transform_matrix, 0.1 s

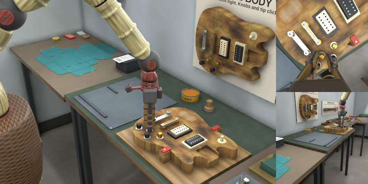R 611 -189 909, -1 0 -100, -43 -90 0, 29. Base. Camera 60 -1233 1695, 38 79 -47, 90 -44 -2
matrix: 0.903 -0.430 -0.005 0.611 -0.430 -0.903 -0.001 -0.189 -0.005 0.003 -1.000 0.909; gripper: 0.029
base: 0.000 0.000 0.000

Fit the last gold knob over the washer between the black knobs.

matrix: 0.903 -0.430 -0.006 0.611 -0.430 -0.903 -0.001 -0.189 -0.005 0.003 -1.000 0.914
